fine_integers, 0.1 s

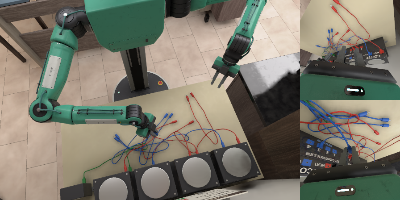R 565 7 135, 26 36 -89, -81 58 0, 11. L 429 353 260, 35 -36 -86, 72 70 0, 26. Base. Camera 801 -32 1098, -40 5 -91, 23 97 -4
56494,663,13529,-12383,24175,2960,1137,42934,35270,25986,10297,24295,-2817,2569,0,0,0

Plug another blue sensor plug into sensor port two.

58487,546,13511,-9359,25214,2289,38,42950,35258,25982,10300,24295,-2812,2569,6,-5,-1
